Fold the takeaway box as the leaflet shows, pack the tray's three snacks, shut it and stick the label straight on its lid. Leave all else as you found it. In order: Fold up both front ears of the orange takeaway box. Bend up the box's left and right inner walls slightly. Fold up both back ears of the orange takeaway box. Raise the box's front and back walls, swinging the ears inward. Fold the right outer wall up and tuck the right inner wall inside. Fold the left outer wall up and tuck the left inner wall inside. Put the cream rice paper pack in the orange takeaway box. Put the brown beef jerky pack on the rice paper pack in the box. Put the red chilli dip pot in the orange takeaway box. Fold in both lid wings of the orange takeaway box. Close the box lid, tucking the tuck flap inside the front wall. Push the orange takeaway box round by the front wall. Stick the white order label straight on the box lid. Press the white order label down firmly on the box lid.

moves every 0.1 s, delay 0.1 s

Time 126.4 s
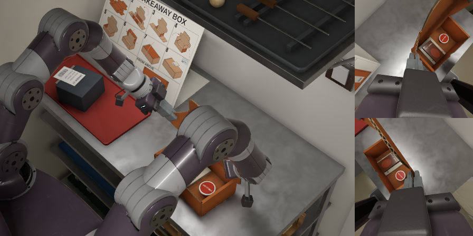C549 R538792467498578563599492514006e510689407 L496793508563577497485508402002e434691481

R492502498503518498500 L497501493503483497500
R492501499503517498500 L498501494502483497500
R493501499503517498500 L498501493502483497500
R494502499504518498500 L498501493502483497500
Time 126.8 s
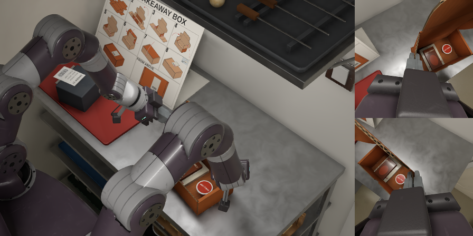C549 R534793466516574565599490487007e504688408 L495794505566573516512510401002e433691473

R493502499504518499500 L499501493501484497500
R493503500504518499500e488503513 L499502494500484497500
R494503501505518499500 L499502495500483496500
R495504502505517500500 L499501495500483496500
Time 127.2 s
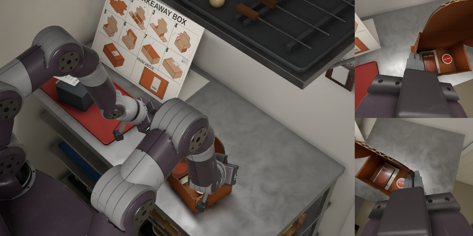C549 R531794465535569564591491460007e498688412 L495795502565568533537509408002e434693466

R495504502505517500500 L499501494500483496500
R494505501506518501500 L499501495499483496500
R494505501506518501500 L499501495499483496500
R494505502506517501500 L499501495499483496500
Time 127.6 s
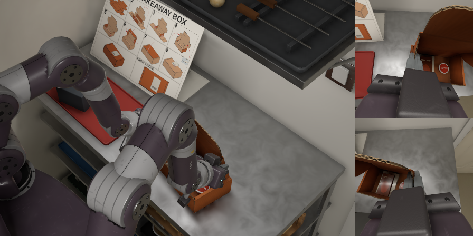C549 R529794465550564558577497437007e491691417 L495796499561564548560503420002e438695460

R495506502507516500500 L499502496499484495500
R494510499509510495500 L496505495504490492500
R493514495511503490500 L492509494510496490500
R493516494512500489500 L491511493512499490500
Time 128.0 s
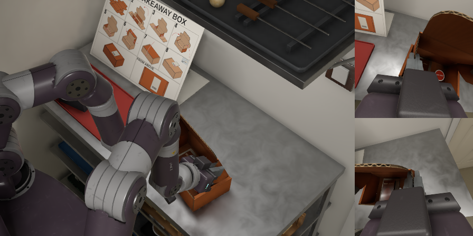C549 R526796464563551558567501426007e486699424 L494798497561551560571497430002e443702456

R495518494511500490500 L493512494511499491500
R495520493509500491500 L495514494510500492500
R494524490508499493500 L496516493510500493500
R497521492506499497500 L499512494507500497500
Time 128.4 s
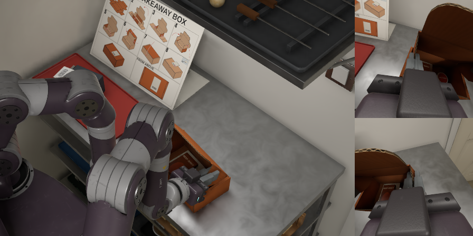C549 R524799463570530564567501426008e485714430 L490802495568531567572495430003e447716455

R499517494
L501508497
hold
hold
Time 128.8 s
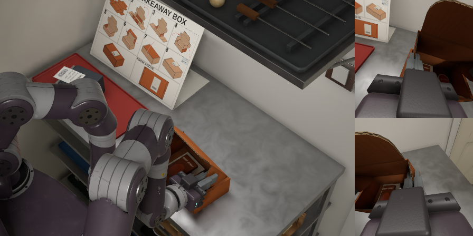C549 R523802462571528564567501426008e485718431 L490804494568528567571495430003e448719454

hold
hold
R499503500500499502517
hold
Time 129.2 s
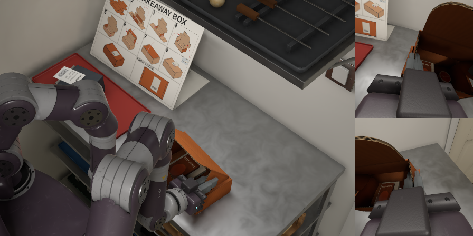C549 R524803462571528564567502425007e485719431 L490804494569529567570496429003e448719454

hold
hold
hold
R500499501
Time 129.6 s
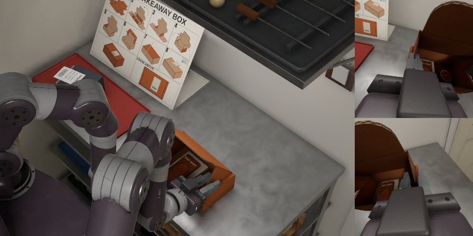C549 R524804462571529565567502426024e485719431 L491804494567530568571497430002e448719454

R498498499
R491495493
R486492486500499501500
R491487479499497505500
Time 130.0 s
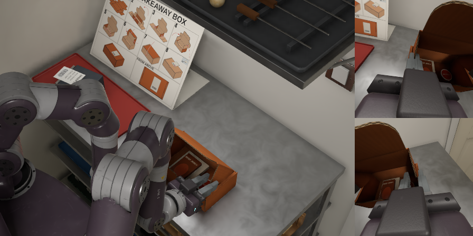C549 R521802459570530565568503426024e483717431 L491804494567530567571497430002e448719454

R500483476497495509500
R509481477497493513500
R514480482497492515497
R511478488496491516500
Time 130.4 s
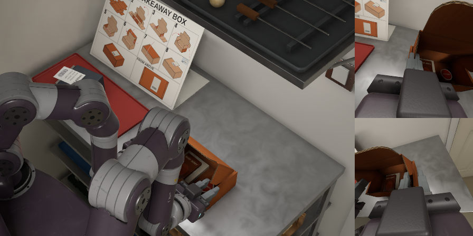C549 R523794449557544570573512433021e496701417 L491804494567530568571498430002e448719454

R505475494495491516497
R497472501495491515500
R490470507496491515496
R486471511496491516500
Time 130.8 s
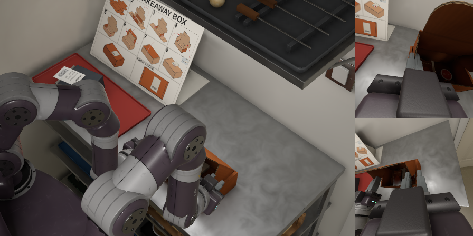C549 R523783449535560572577526442014e495680400 L491804494567530568571498430002e448719454

R484474514495490516496
R481479516495490516500
R478483518495491516500
R475488520495491515500
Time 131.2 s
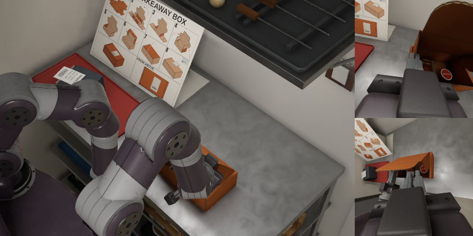C549 R514774456509570570576541450010e489670395 L491804494567530568571498430002e448719454

R473492523496491515496
R472494524496491516500
R472496523496491516497
R479499522496493512500
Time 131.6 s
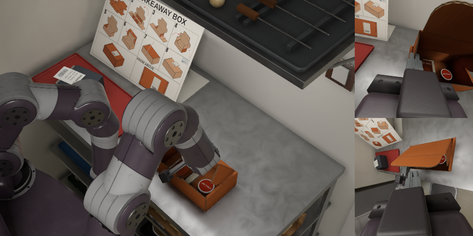C549 R503771466484574565571554456000e489670400 L491804494567530568571498430002e448719454

R487502520496496508500
R494502515498498505500
R498502508
R499501503500500501500
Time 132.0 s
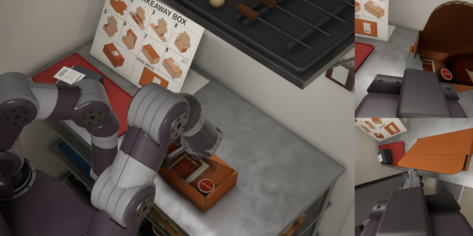C549 R500773473475575561568558456000e490673405 L491804494567530568571498430002e448719454

hold
R500499500
hold
R499499500
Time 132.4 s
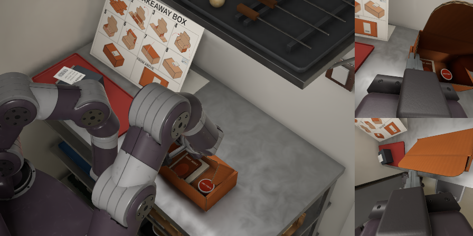C549 R500773473475575561568559456000e490673406 L491804494567530568571498430002e448719454

hold
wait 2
R507498507500499500500
R514497513500498500500
R508499507
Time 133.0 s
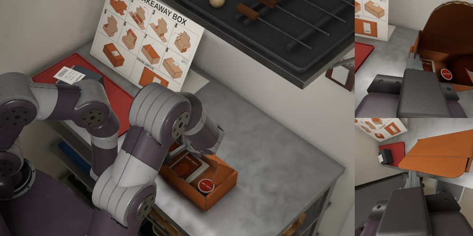C549 R502772475474575561569559457000e492675407 L491804494567530568571498430002e448719454

R499503498500500499500 L500499500500500499522
R494505494 L499499499500501499500
R493506493 L498498498
R488513489 L492496492
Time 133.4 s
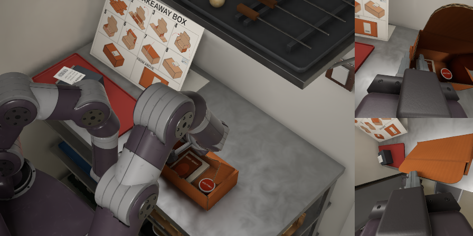C549 R502774475474575561569558457000e492675407 L491804494567530568571498430024e448719454

R484518485 L485493488500501500500
R488513488 L479490494500505502500
L475490504500509505500
L478492516499512507500
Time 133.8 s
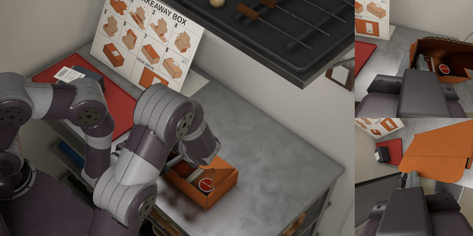C549 R497779470474575561569558458000e492676408 L484801492570532564567500426024e443714457

L485493524499515508500
L491494526499516508500
L496495524499516509497
L505496522499516509500
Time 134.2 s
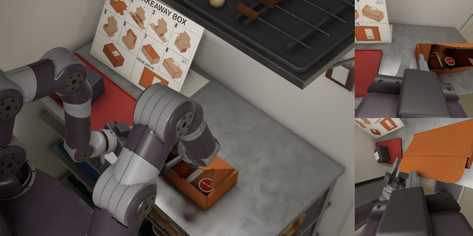C549 R497779471474575561569558457000e492676408 L478799502578542547549506413024e429705474

R499500499 L513497520499517509496
L520498518499517509500
L525499517499516509500
L527500516499516509500
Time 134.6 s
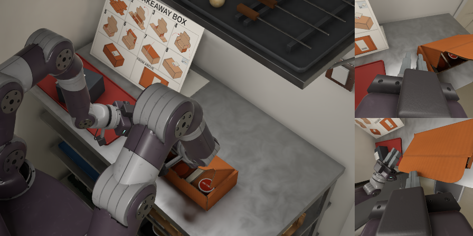C549 R497779471474575561569558457000e492676408 L485798511580553526525510404019e427701481

L528500515499516509496
L527500511499516509500
L526502507499516510497
L526504501499517510500
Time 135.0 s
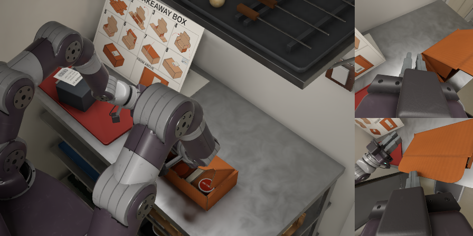C549 R497779471474575561569558457000e492676408 L497799518576565506499510401012e433702487

L526505495499517509500
L525507488499516509500
L525509482499516509497
L525509479499516509500
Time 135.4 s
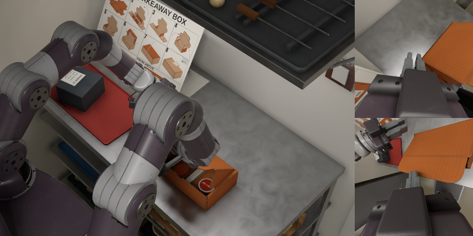C549 R497779471474575561569558457000e492676408 L509802515565575488474507404007e442707489

L524509477499516509500
L524510477499516509500
L524510478499516509500
L524510478499516509500
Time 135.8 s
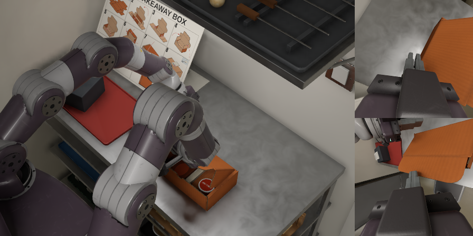C549 R497779471474575561569558457000e492676408 L521806506549582472450500413007e453717486

L523511478499515509497
L521514479499514508500
L516518480500513507500
L506519485500508504500
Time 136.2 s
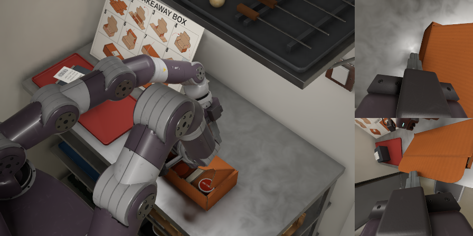C549 R497779471474575561569558457000e492676408 L531812496530587462432491427000e462738482

L498517491
L496511495
L496505497
hold
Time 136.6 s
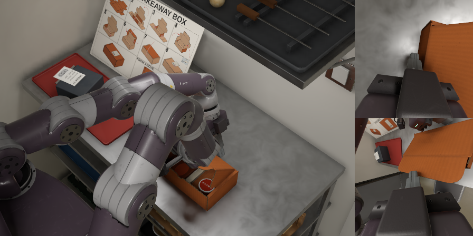C549 R497779471474575561569558457000e492676408 L531819493526588461429490430000e462742481

L499500499
hold
hold
L498499499
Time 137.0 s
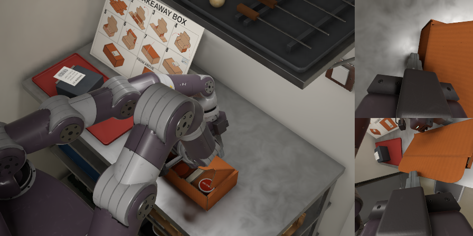C549 R497779471474575561569558457000e492676408 L531819493526588461429490430000e462742481

hold
hold
L497500498500499500500
L495501496500498500500
